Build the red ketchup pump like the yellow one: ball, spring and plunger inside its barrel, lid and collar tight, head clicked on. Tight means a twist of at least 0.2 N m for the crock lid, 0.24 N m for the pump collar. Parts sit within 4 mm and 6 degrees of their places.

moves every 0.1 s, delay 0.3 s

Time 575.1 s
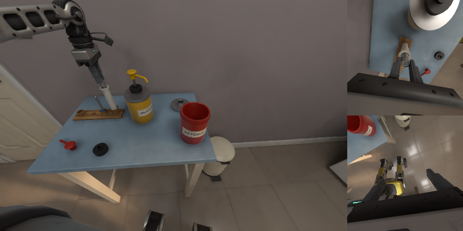C544 R565521264500600500599500486110e622498233 L423563366500600500515500401022e401512298

hold
hold
L500500500500500500512
hold
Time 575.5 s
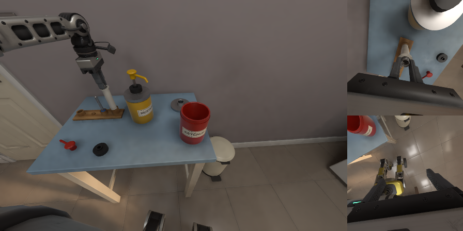C544 R565521264500600500599500486110e622498234 L423568366500600500515500401022e400514298

hold
hold
hold
hold
hold
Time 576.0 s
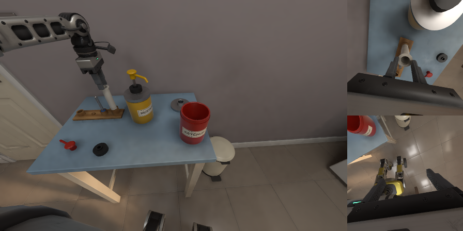C544 R565521264500600500599500486110e622498234 L423568366500600500515500401034e400514298

L491492499
L481488499
L470501499
L465521498
L473536498
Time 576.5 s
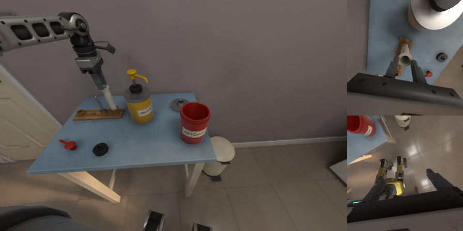C544 R565521264500600500599500486110e622498233 L421567366500600500515500401034e400513297

L487540499
L497536500
L500529500e500506501
L500517500
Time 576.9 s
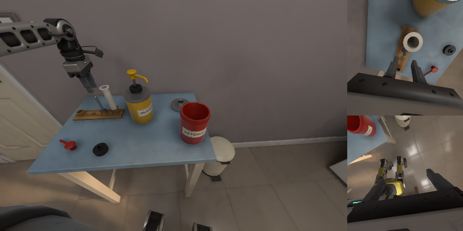C544 R565521264500600500599500486110e622498233 L410572366500600500515500401034e396517295

L500506500
L500502500
hold
hold
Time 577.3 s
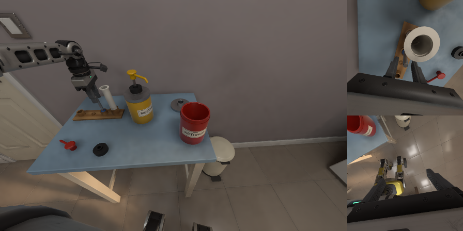C544 R565521264500600500599500486110e622498233 L408586366500600500515500401034e396521295

hold
hold
L500500500500500500466
hold
hold
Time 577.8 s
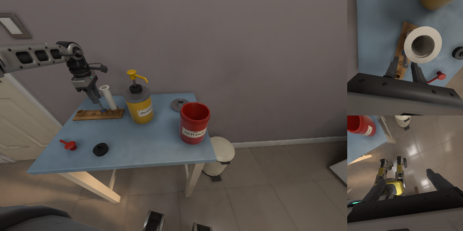C544 R565521264500600500599500486110e622499233 L408587366500600500515500401034e395521296

hold
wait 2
L500489500
L500477500
L501465500
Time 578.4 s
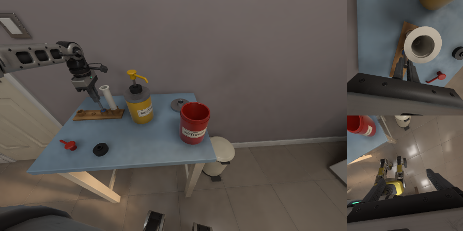C544 R565521264500600500599500486110e622499233 L408587366500600500515500401011e395521296

L501457500
L503450500
L504448500
L507447501
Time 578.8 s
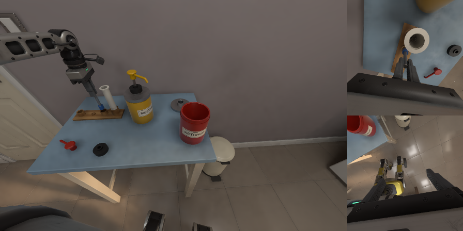C544 R565521264500600500599500486110e622498233 L408576366500600500515500401011e395519295

L511448501
L519453501e518478506
L526462502e520480507
L527484502e514489506
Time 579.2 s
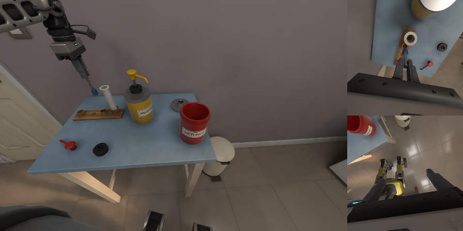C544 R565521264500600500599500486110e622498233 L410553366500600500515500401011e398511295

L523504502
L513510501
L505506500
hold
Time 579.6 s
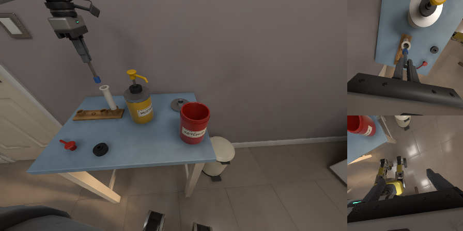C544 R565521264500600500599500486110e622498234 L421541367500600500515500401011e405504298

hold
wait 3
L499505500
L499511500
L499514500
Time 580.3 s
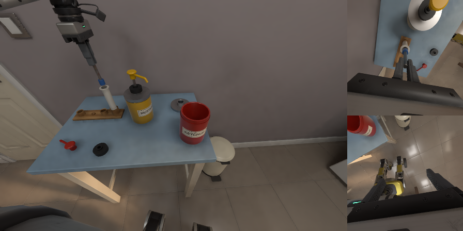C544 R565521264500600500599500486110e622498233 L423544367500600500515500401011e406504298

L499515500
L500520500
L500524500
L500524500
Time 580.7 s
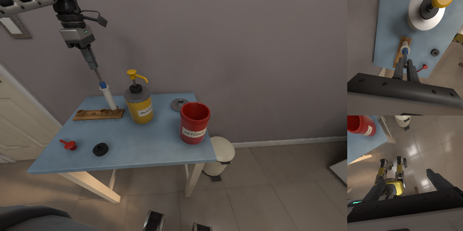C544 R565521264500600500599500486110e622498233 L423548367500600500515500401011e404506298

L500521500
L500513500
hold
hold
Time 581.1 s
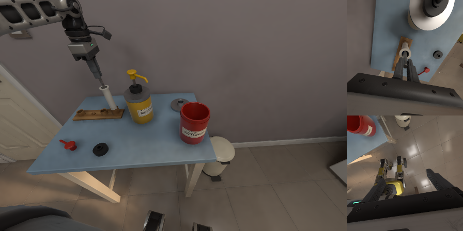C544 R565521264500600500599500486110e622498233 L423558367500600500515500401011e402509298

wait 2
L500500500500500500540
L500500500500500500540
L500500500500500500540
L500500500500500500513
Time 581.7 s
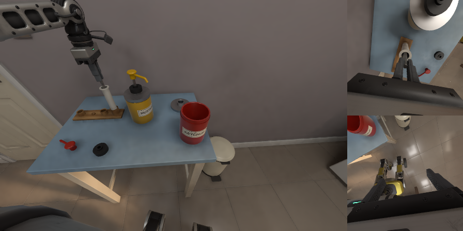C544 R565521264500600500599500486110e622498233 L423560367500600500515500401011e402511298

hold
hold
hold
hold
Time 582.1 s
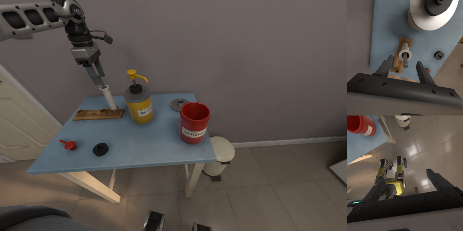C544 R565521264500600500599500486110e622498233 L423560367500600500515500401062e402511298

L500492500
L500482500500499500500
L502473501500494500500
L505469502500486500500
L511469506500474500500
L517472509500465500500
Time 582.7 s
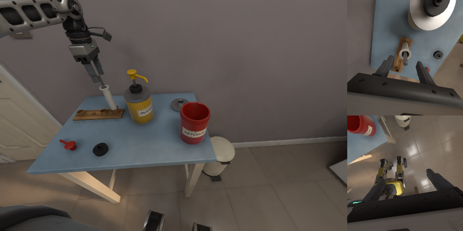C544 R565521264500600500599500486110e622498233 L423556367500600500516500401062e402510298

L520479511500468500500
L518487510500478500500
L512495507500488500500
L505500503500495500500
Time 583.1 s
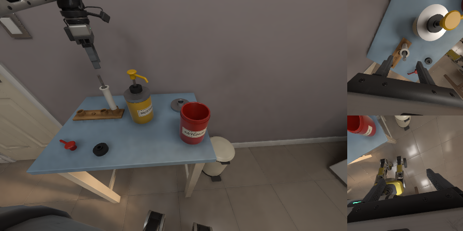C544 R565521264500600500599500486110e622498234 L427544369500600500549500413062e409504301

hold
hold
hold
hold
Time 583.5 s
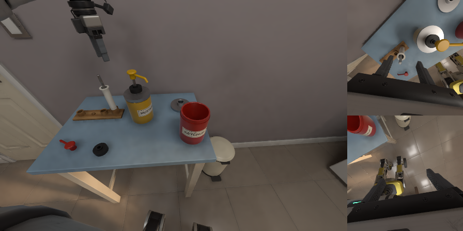C544 R565521264500600500599500486110e622498233 L432540372500600500567500426062e415502304

hold
B500500495
B500500482
L501500500 B500500463
R501500499 L502499500 B500500448
B500500442
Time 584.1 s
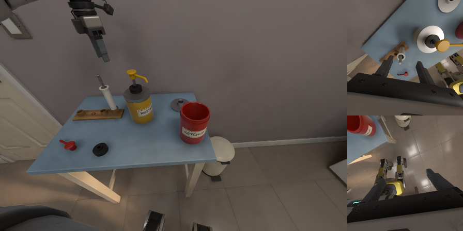C544 R565521264500600500599500486110e622498233 L432541372500600500567500426062e415503304

L501500500 B500500445
B500500457
B500500474
L498500500
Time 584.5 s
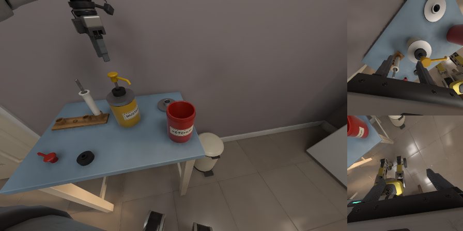C544 R565521264500600500599500486110e622498233 L433540372500600500567500426062e415502304

R499500501
hold
L500500500
hold
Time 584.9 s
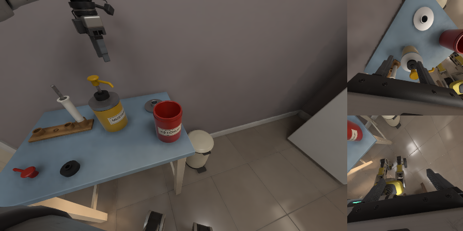C544 R565521264500600500599500486110e622499233 L433540372500600500567500426062e416502304

hold
L508497502
L518496505500501500500
L530507509
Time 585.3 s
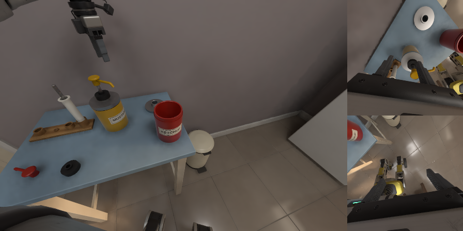C544 R565521264500600500599500486110e622498234 L433540372500600500567500426062e415503304

L537521511500501500500
L539530511500502500500
L538534510500503500500
L536537510500503500500
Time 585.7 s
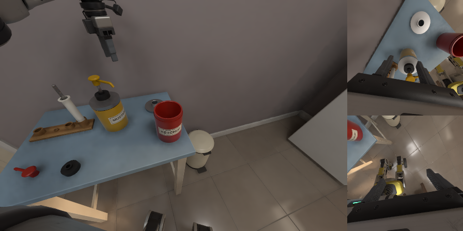C544 R565521264500600500599500486110e622498234 L442542375500600500566500425062e421503307

L533539510500502500500
L530542509501502500500
L528544508501503500500
L525545507500503500500
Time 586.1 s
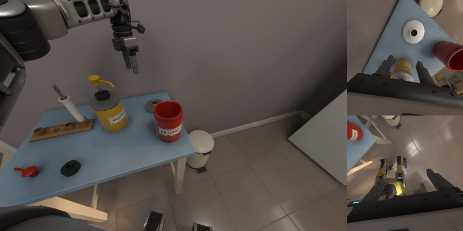C544 R565521264500600500599500486110e622498234 L458557379500600499563500422062e430508312

L522547506500503500500
L517549505
L512548504500501499500
L507541503500501499500
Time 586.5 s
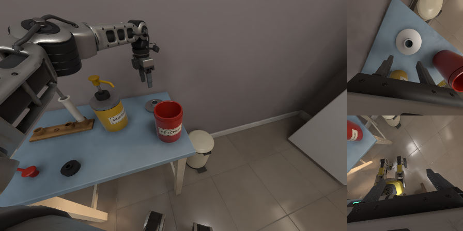C544 R565521264500600500599500486110e622498234 L469576382500600500560500420062e439518316

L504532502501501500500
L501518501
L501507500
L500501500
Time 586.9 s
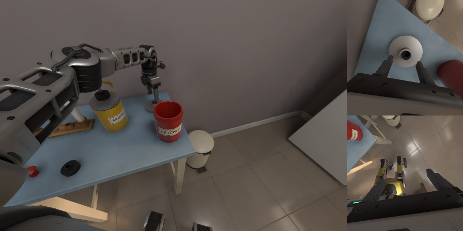C544 R565521264500600500599500486110e622498233 L474596384500600499559499419062e446529318

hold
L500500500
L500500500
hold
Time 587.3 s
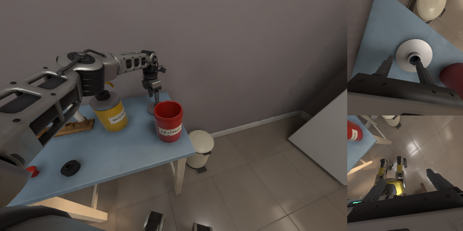C544 R565521264500600500599500486110e622498234 L474599384500600500558500419062e447532318

hold
L503496496500504500500
L507492490500508500500
L512493483500513500500
L515498478500518500500
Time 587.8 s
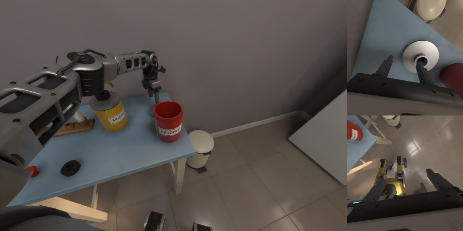C544 R565521264500600500599500486110e622498233 L474599384500600500558500418062e447532318

L514503480500516500500
L511506486499510500500
L506506493499505500500
L502504497
